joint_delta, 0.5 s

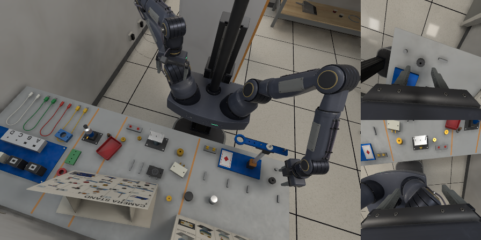R joints -40 -31 4 125 -13 100 42, 156 -200 354, 0 0 -100, 0 -100 0, 110. L joints 24 24 -11 106 -20 45 85, 362 426 102, -8 -2 -100, 97 24 -8, 55. Torso joints 520. Base. Camera 778 -17 1002, -52 -10 -85, -29 95 7

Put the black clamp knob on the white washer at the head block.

R500500500499500501500500 L516535510520484449534500 B500500500
